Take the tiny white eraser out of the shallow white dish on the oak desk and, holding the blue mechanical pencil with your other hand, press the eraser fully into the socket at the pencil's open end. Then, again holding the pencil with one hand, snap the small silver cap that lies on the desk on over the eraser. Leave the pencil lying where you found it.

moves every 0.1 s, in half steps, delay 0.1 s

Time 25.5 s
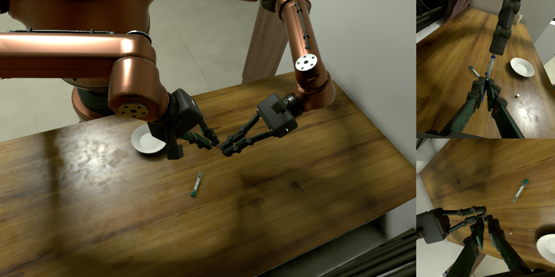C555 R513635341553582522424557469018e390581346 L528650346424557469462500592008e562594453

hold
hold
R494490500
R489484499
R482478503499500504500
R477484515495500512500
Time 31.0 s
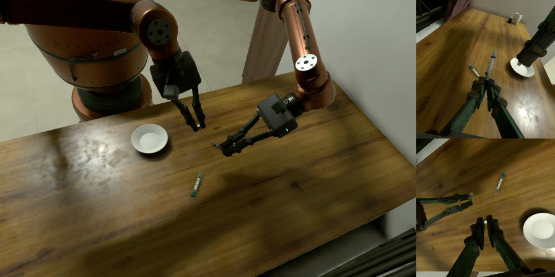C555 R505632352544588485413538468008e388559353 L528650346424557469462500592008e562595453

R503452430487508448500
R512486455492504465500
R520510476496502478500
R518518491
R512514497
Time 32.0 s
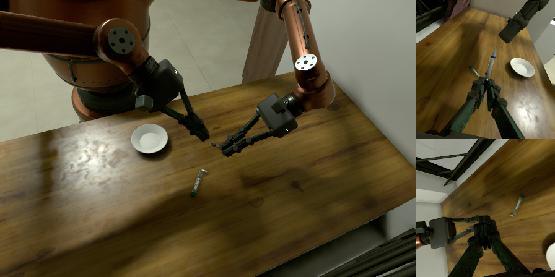C555 R508629343565573478424557469000e377565347 L528650346424557469462500592008e563595453

L522496510
R501500502501498502500 L545494518e505516517
R501504502499496504500 L564492527e506518515
R504516499498484513500 L581492535e505514519
R507528496495470524500 L590492539e503506512
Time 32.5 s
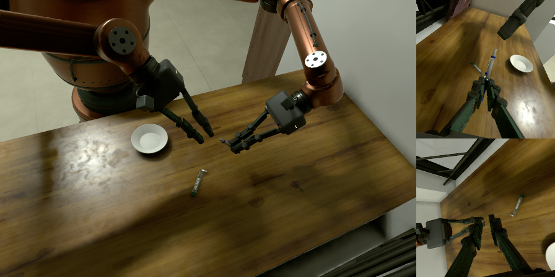C555 R508630343563575479424555467018e378565348 L537649350424557469462500592008e563597456

R512542492492454538500 L590492539e502502506
R517552495490442546500 L585492536e501510504
R519560495490434553500 L571492530e501514498
R520566496491430557500 L554494522e501514496
R520566496492426559500 L533496513e499510498
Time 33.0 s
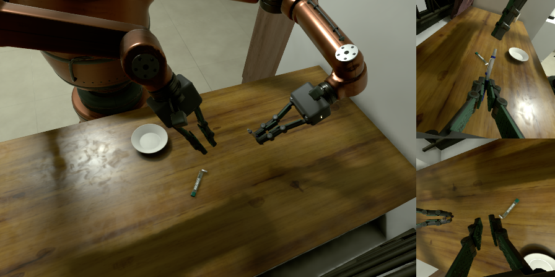C555 R512640340542591495429529435018e395568352 L553648357424557469462500592008e564599457

R518566497490426559500
R516568498489430555500
R513570496490436551500
R510572497493452540500
R506568498493468527500
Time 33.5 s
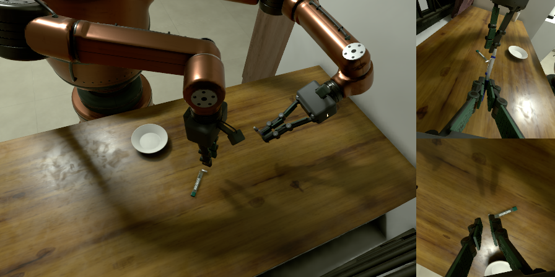C555 R515654340506600502462505408018e426584367 L556648358424557469462500592008e564599456

R501558498494482514500
R499544496
R499528496
hold
hold
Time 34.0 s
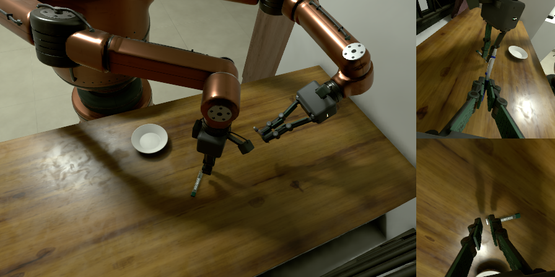C555 R515663339500600500469500405018e432591372 L556648358424557469462500592008e564599456

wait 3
R500498500
hold
hold
R498498501
hold
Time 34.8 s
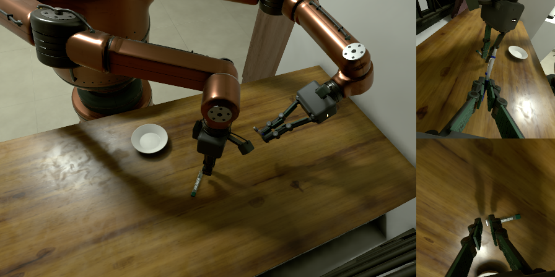C555 R516663339500600500469500405018e432591372 L556648358424557469462500592008e564599456

hold
hold
R499506498500504500500
R501514498500506500500
R501524498500506500500
R502528499500504500500
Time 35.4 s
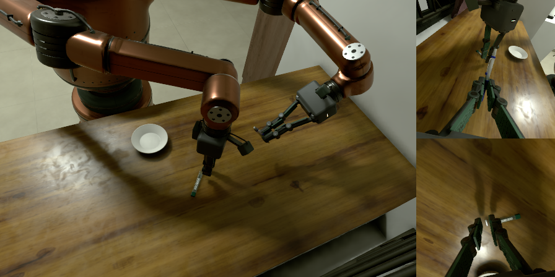C555 R516664339500600500467500405018e432592372 L556648358424557469462500592008e564599456

R500526500
R498520501
R498512499
hold
hold
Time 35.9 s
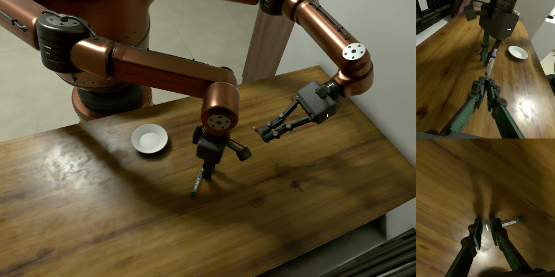C555 R516669339500600500466500406018e433595372 L556648358424557469462500592008e564599456

R500500500500500500491
R500500500500500500482
hold
hold
hold
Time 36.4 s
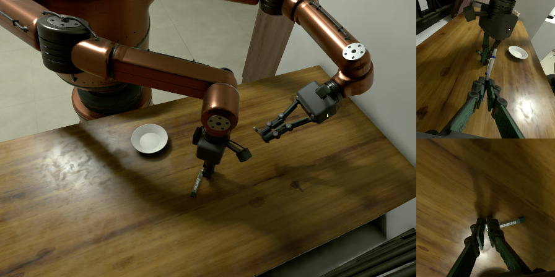C555 R516669339500600500466500406008e433595373 L556648358424557469462500592008e564599456

hold
hold
hold
hold
R498498501
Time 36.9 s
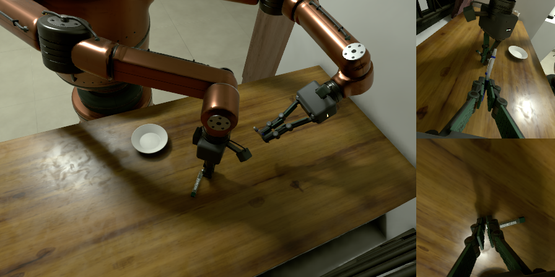C555 R516669339500600500466500406007e433595373 L556648358424557469462500592008e564599456

hold
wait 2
R498488501
R500476500499502498500
R501452504498506494500e480460483
R505434505497510488500e463440471
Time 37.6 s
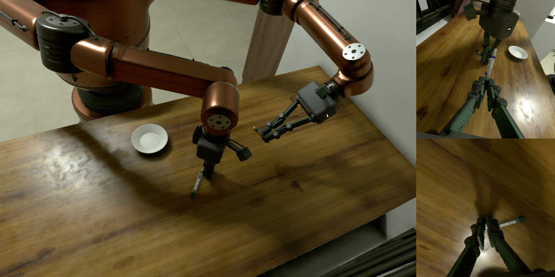C555 R516667339500600500465500406007e432593372 L556648358424557469462500592008e564599456

R511418509493522475500
R516410512490532463500
R520406517488544449500 L498498501
R523402523485550442500
R524402526484552436500e401396468
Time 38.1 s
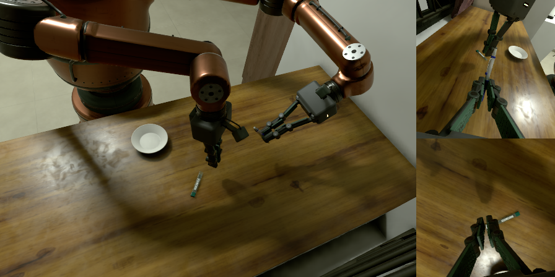C555 R519651340521597490448502415007e415574361 L556648358424557469462500592008e564599456

R525402528483554434500e423400491
R525410530483554434500
R526420532486554435500
R530436531486554435500
R532446530483554434500
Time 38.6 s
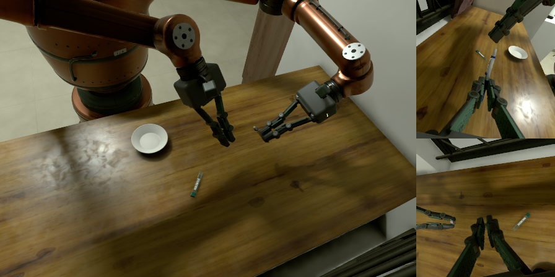C555 R525632346551577463424521439007e404559360 L555648358424557469462500592008e564599456

R534454530481554435500
R534458530481554435500
R534468524483548440500
R534480515486540450500e572568519
R533498505488528466500e562574513
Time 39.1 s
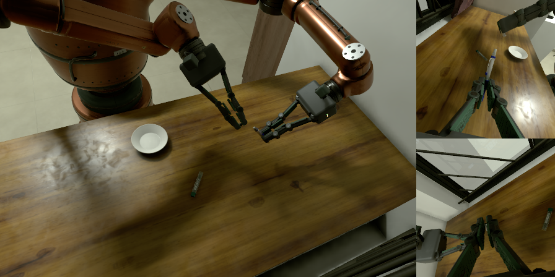C555 R531624351560547435421550463007e414567363 L555648358424557469462500592008e564599456

R530514496e545570506
R524520491495508491500e530552504
R518516491499504496500e518532503
R511510495e509514504
hold
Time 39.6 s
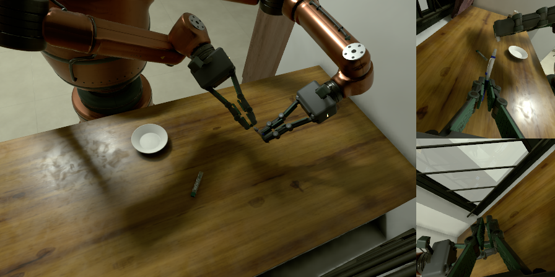C555 R537626351558537427424557469007e420577364 L556647358424557469462500592008e564599456

hold
hold
hold
R502506501
R505514505
R508516506
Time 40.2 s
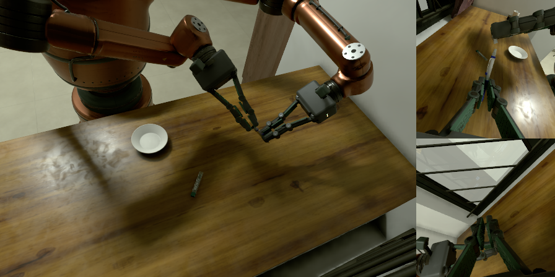C555 R537627351558537427424557469007e421577364 L556648358424557469462500592008e564599456

R506514507
hold
R499502504
R498502507
R496502509
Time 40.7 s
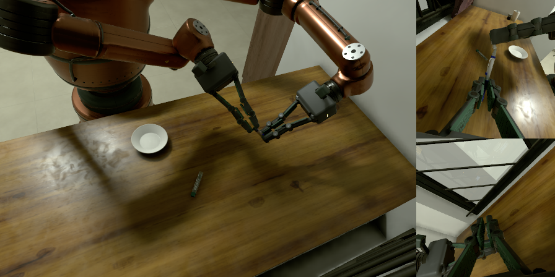C555 R538629351558537427424557469007e422579365 L556648358424557469462500592008e564599456

R498502509498500499500
R498502507495502497500e509518502
R498504509486510496500e521540509
R499506511479516491500e537560519
R501508512470522488500e551580531
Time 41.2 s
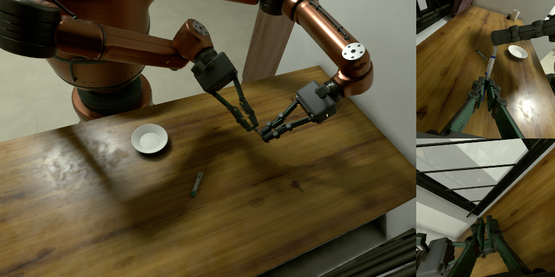C555 R538630353556533424424557469007e425584366 L555648358424557469462500593008e564599456

R501508512466526485500e555590540
R501508512465526485500e556592549
R501508510466526485500
R502508508470522488500
R502508506476518490500
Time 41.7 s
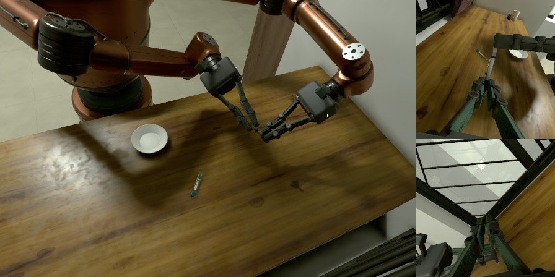C555 R539631354544509411424558469007e435600375 L556648358424557469462500593008e564599456

R501506504486512494500
hold
R498502501498502499500
R498500501
hold
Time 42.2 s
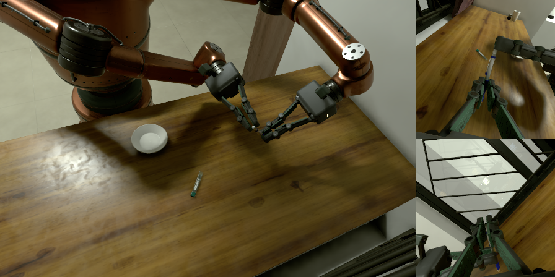C555 R539632355538500408425558469007e439603380 L556648358424557469462500592008e564599456

hold
R502504501
R505508503
R507514502
R507514504
R507514504
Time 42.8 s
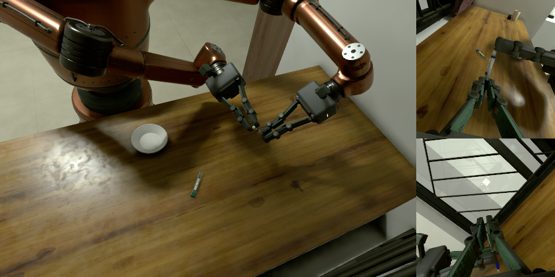C555 R540633355538499407424558469007e439605381 L556648358425558469461500592008e564599457

hold
hold
hold
R498502501
R496498499
R493494498
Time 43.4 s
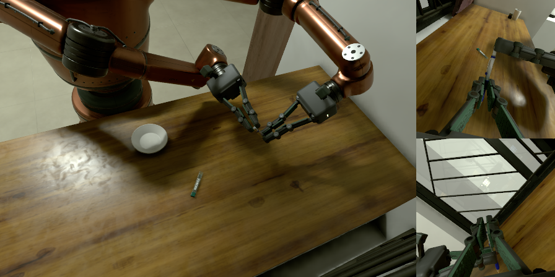C555 R540634356538499407425558469007e439605381 L556649358425558469461499592008e564599457

R495494497502500501511
R496496499
hold
R498498499500500500500
hold
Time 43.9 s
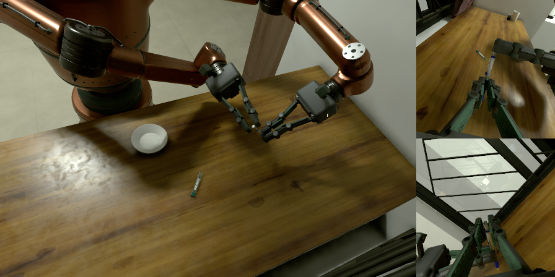C555 R539633355538500407424557469018e439604380 L555647358424557469462500592008e564599456

hold
R498498501
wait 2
R493490498
R486480496
R470468490503498503500e476464467 L496500499502498499500
R450460485508496506500e460450447 L488500495503496497500
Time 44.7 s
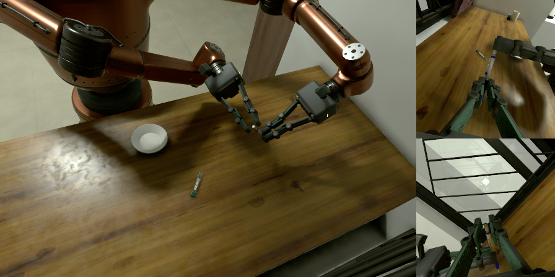C555 R538631355538500407424557469018e437602378 L556648358424557469462500592008e564599456

R419464479517494516500e429436418 L469506486512486490500
R391472475526490526500e400434398 L445510476520476482500
R365482472535486536500e369432385 L417518463532462472500
R348488471541484542500e347434388 L396520455540452466500
R340494471547482547500e334442398 L381522449543446463500
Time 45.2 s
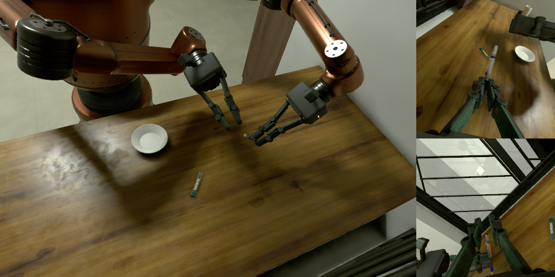C555 R520626350543520412418550472018e417589358 L547650353435569467449493585008e564593460

R338498471547482549500e325448413 L378522445545444462500
R338500471549482548500e320446431 L376522446545442462500
R338500471549482548500e319450448 L376524446545442462500
R336498472549482548500e322450466 L376522446545442462500
R335498474549482548500e326454481 L379524447545442460500
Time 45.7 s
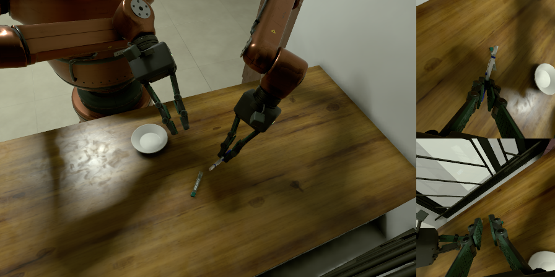C555 R487625344540560431408530473018e380578344 L522655343469592475418487555008e557583444

R337500474549482548500 L386526449543444463500
R337498474549482548500 L398530454540450466500
R341498475547482547500 L420536467530462473500
R352496478546482545500 L446544478520474482500
R380498482538484537500 L472546489509486489500
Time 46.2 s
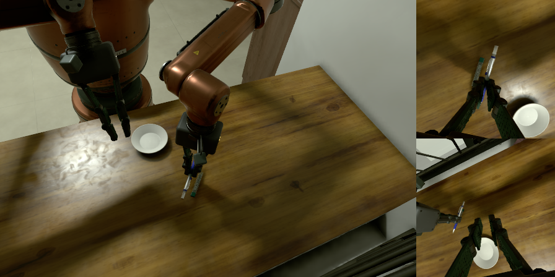C555 R454625338523589460406509467018e351572344 L501662333497600497402498522008e538581415

R412496490529488527500 L488540495
R449498496518494518500 L496530499
L500518500
hold
R498500501
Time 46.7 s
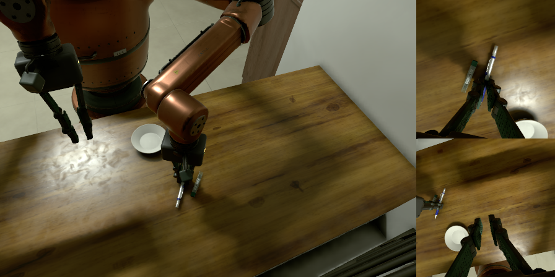C555 R440625337511597476408501462018e344571345 L498669332500600499402501517008e536584412

L500500500
hold
hold
hold
hold
L500498500500500500515
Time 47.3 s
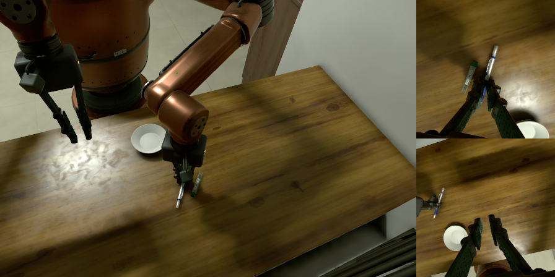C555 R440625337510597476407500462018e344571345 L498669332500600499402500517008e536584412

hold
hold
hold
L499498502
L499494502
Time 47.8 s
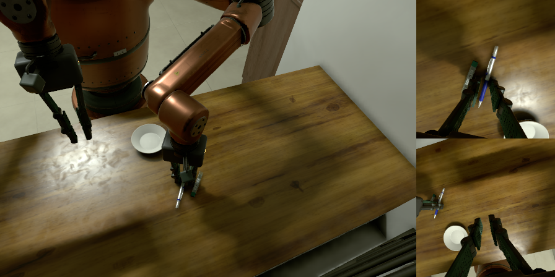C555 R440625337510597476407500462018e345571345 L498669332500600499402500517024e536584412

L501486502
L500468500
L500452500500500500536e497474505
Re497494505 L500430500e493462506
L498412501e492454509
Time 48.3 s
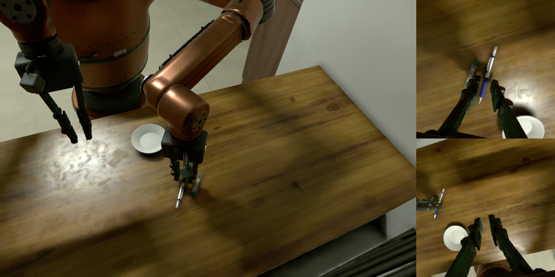C555 R440625337510597476407500462018e344571345 L498662332500600499402500517032e536580413

L500398500e493452512
L499396502e490454509
L501414502e492462509
L498434501
L500462500
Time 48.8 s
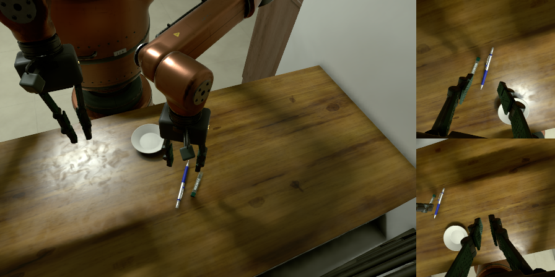C555 R440625337510597476407500462018e344571345 L498644332500600499402500517060e534572415

hold
hold
hold
hold
hold
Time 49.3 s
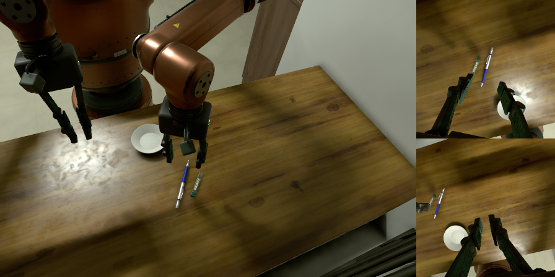C555 R440625337510597476407500462018e344571345 L498642332500600499402500517060e534571415

hold
hold
hold
hold
hold
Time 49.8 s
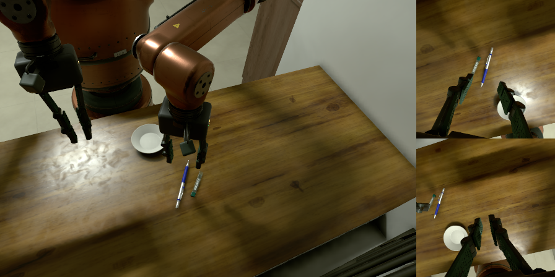C555 R440625337510597476407500462018e344571345 L498642332500600499402500517060e534571415

done
